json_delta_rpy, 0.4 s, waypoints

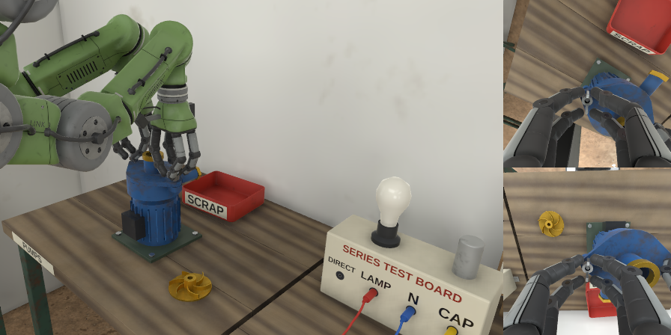R 441 -73 198, 0 0 -100, 3 100 0, 8, tips 19 -12 146, 18 12 147, -18 12 147, -18 -12 147. L 447 71 198, 0 0 -100, 44 -90 0, 8, tips 19 12 146, 18 -12 147, -18 -12 146, -18 12 146. Base. Camera -141 -732 576, 73 57 -39, 63 -78 4

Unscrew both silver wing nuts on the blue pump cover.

{"right": {"position": {"x": -0.2, "y": 0.4, "z": -0.2}, "rotation": {"roll": 0.1, "pitch": -0.1, "yaw": 48.9}, "grip": 0.04, "thumb": {"thumb_x": 0.0, "thumb_y": 1.3, "thumb_z": 0.1}, "index": {"index_x": 0.0, "index_y": -1.4, "index_z": 0.1}, "middle": {"middle_x": 0.0, "middle_y": -1.3, "middle_z": 0.1}, "ring": {"ring_x": 0.0, "ring_y": 1.4, "ring_z": 0.1}}, "left": {"position": {"x": 0.5, "y": -0.4, "z": -0.3}, "rotation": {"roll": 0.1, "pitch": -0.3, "yaw": 48.7}, "grip": 0.00, "thumb": {"thumb_x": 0.0, "thumb_y": -10.0, "thumb_z": -4.5}, "index": {"index_x": 0.0, "index_y": 14.5, "index_z": -6.2}, "middle": {"middle_x": 0.0, "middle_y": 14.2, "middle_z": -6.2}, "ring": {"ring_x": 0.0, "ring_y": -14.1, "ring_z": -5.9}}, "base": {"forward": -0.2, "left": 0.1, "turn_left": 0.0}}
